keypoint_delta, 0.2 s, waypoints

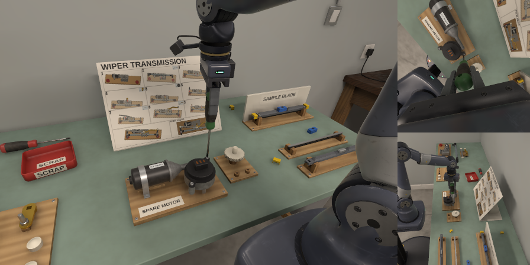R 42 256 496, 1 100 0, -15 0 99, 32. Base. Camera 1359, 2 56 83, 100 -4 0

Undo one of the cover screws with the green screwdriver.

R500506500507501512492501491
